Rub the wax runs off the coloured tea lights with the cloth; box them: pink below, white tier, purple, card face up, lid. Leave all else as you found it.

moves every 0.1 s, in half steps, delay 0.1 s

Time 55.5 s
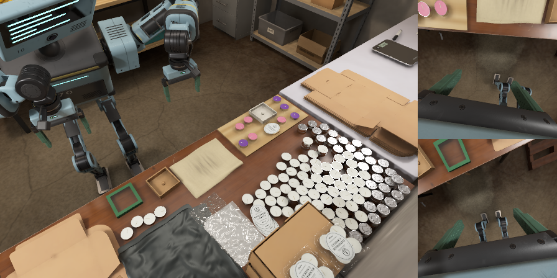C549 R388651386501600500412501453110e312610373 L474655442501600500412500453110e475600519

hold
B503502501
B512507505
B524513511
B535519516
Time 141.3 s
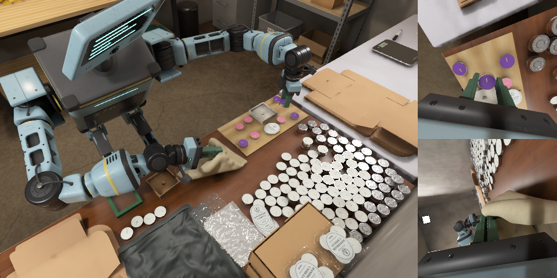C549 R509668385592524532477597492003e386659341 L577679455499600499507499400036e530638516

L421488399497502508500
L421490397497502508500e512484447
L422490396496502511500
L422488396496502511500
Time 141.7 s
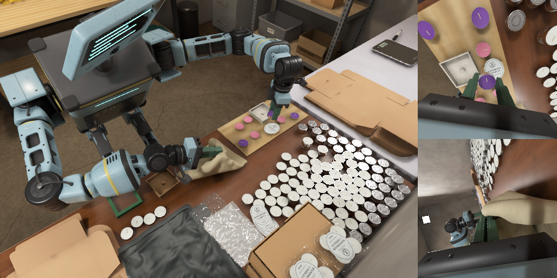C549 R509668385592524532477597492003e386659341 L559676433493600497506498400036e533636505

L421490397497504508500
L421490397497504508500
L421488397495502509500e497490418
L421488399495502509500e492486421
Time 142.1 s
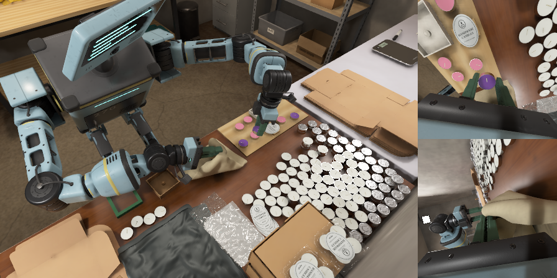C549 R509668385592524532477597492003e386659341 L542674410486599495504496400036e534634489

L423490407497502508500e488492422
L426494421497502508500e487494429
L438496446
L456498473
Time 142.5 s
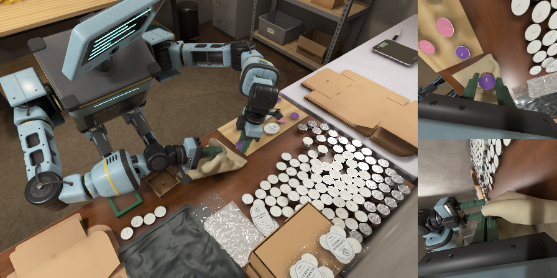C549 R509668385592524532477597492003e386659341 L525672391480598494502494400036e531632471

L476500491
hold
hold
hold
L479500496500498500500
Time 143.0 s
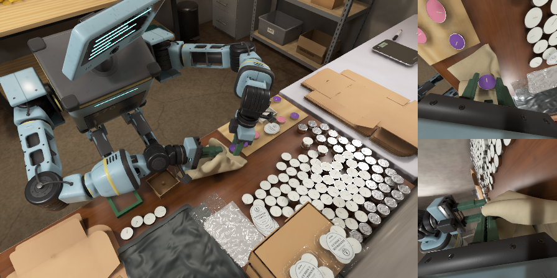C549 R509668385592524532477597492003e386659341 L521672389480598493502493400036e531632468

L460502493500502500500
L463500494495524498500
L477498497493534499500
L489498494503482503500
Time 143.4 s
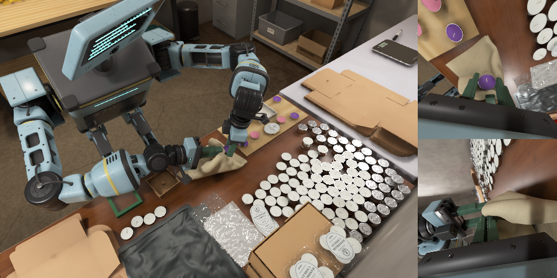C549 R509668385592524532477597492003e386659341 L515672388480598493495492400036e530632467

L497500488516420506500e495484489
L501500487523392508500
L502500488520402506500
L498500496503480501500
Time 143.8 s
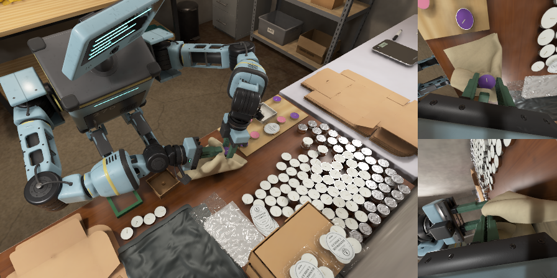C549 R509668385592524531477597492003e385659341 L514672386480598493538501407036e530630465

L496500506485566496500
L494500511478606494500e504506509
L494500511481598495500
L496500502496518500500
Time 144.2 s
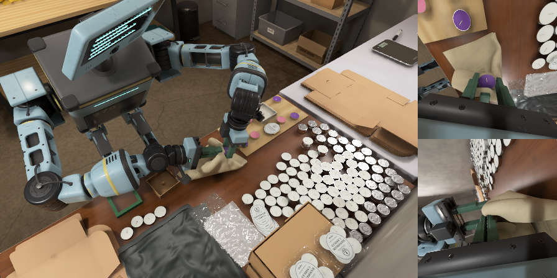C549 R509668385592524532477597492003e386659341 L514672387480598493512495401036e530631466

L500500491513432505500
L503500486523394508500
L502500488520402506500e495488489
L499500498503482501500e499490503
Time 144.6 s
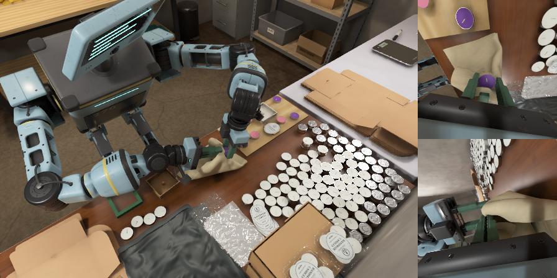C549 R509668385592524532477597492003e386659341 L514672386480598493538501408036e530631465

L496500506485568496500
L494502511478606494500
L494502511481598495500
L496500502496520500500e501500502
